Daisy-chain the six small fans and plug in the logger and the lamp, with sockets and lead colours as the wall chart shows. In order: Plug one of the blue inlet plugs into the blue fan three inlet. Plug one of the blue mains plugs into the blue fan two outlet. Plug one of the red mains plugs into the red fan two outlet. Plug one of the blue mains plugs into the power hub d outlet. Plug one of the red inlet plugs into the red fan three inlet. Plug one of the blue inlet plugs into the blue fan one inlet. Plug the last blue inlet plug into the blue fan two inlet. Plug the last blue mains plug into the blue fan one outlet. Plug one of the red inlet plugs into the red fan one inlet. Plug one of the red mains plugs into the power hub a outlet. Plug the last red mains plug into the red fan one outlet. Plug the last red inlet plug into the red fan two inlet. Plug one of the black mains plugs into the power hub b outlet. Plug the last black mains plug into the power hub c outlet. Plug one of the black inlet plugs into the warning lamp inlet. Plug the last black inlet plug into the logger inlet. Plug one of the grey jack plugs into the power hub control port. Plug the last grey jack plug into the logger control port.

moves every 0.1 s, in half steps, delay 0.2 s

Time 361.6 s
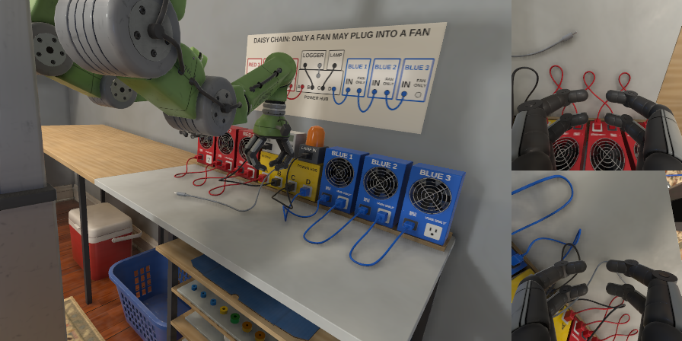C514 R507552447499600502411500454025t519480630i518520631m482520631r482479630e476511377 L444546512504600502424501565022t518519631i518481631m482481631r482519631e405510446

R388522539498452501500 L374520527504500500500
R390522543498454501500 L374520523504500500500
R390522546500456500500 L377522521
R393524551500460500500 L391520521503500501500
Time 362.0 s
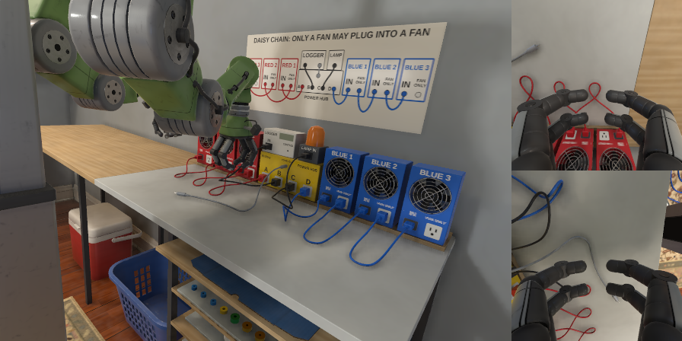C514 R484556454499600500432500426025t519480630i518520631m482520631r482479630e473512381 L419549519506600505424501565022t518519631i518481631m482481631r482519631e399512444

R396528556501462502500 L408518523
R407544559501464502500 L434512519
R424560555503468501500 L461508512
R453572538503476501500 L481504504
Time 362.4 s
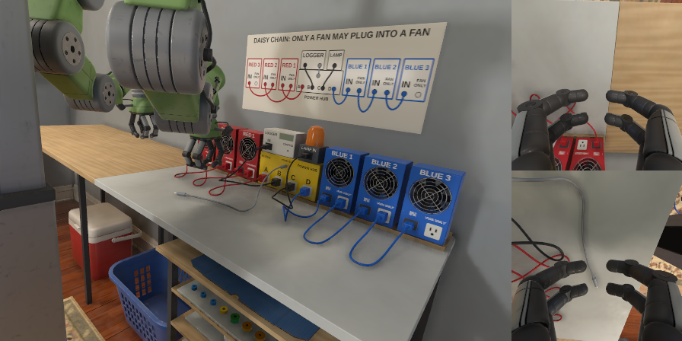C514 R463561465500600499456499410025t519480630i518520631m482520631r482479630e468513391 L398553524506600506424501565022t518519631i518481631m482481631r482519631e395512446

R478574518503486501500
R496560505503494501500
R500538500
R502520499
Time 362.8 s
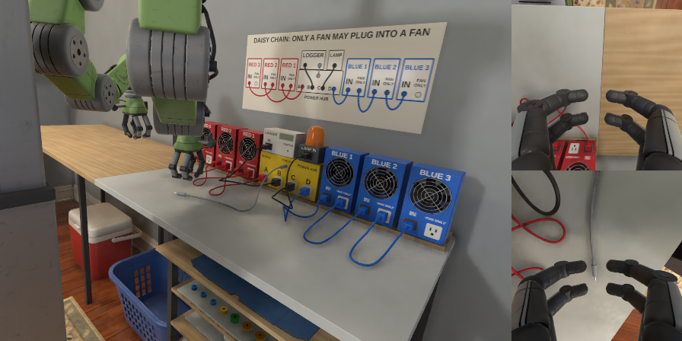C514 R454575472501600499470499405025t519480630i518520631m482521631r482479630e465517397 L394553525506600506424500565022t518519631i518481631m482481631r482519631e395512447

R502510499
R502504499501500502500
hold
hold
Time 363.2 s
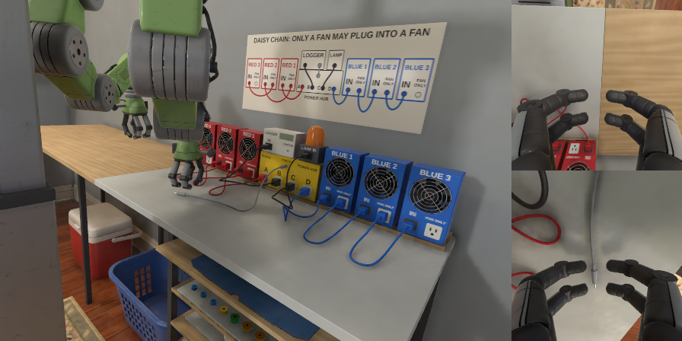C514 R454579472501600500470500405025t519480630i518520631m482521631r482479630e465518396 L394553525505600506424500565022t518519631i518481631m482481631r482519631e395512447

hold
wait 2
R502502496 L502500496
R504502495
hold
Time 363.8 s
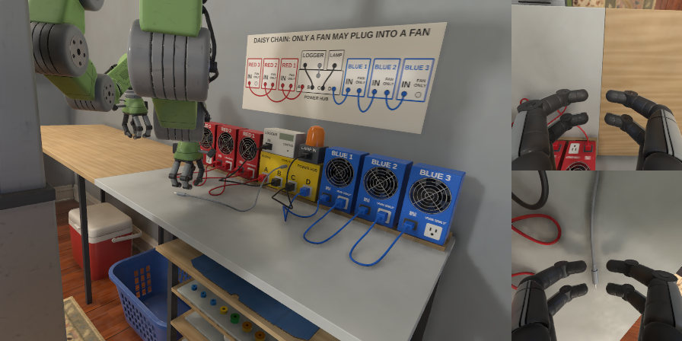C514 R454579472500600500470500404025t519480630i518520631m482521631r482479630e465518396 L394553525505600506424500565022t518519631i518481631m482481631r482519631e395512447

hold
hold
R501510502500498500500
R500522504500496500500 L502502499
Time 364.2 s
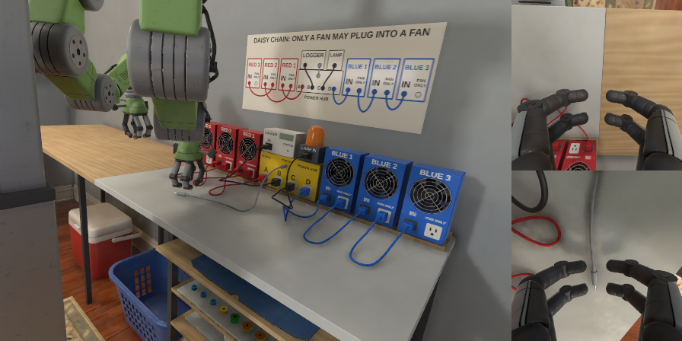C514 R454579472500600500470500404025t519480630i518520631m482521631r482479630e466518396 L395553525505600506424500565022t518519631i518481631m482481631r482519631e395512446

R502536503502494499500
R501542502502494499500
R500536500
R500526500
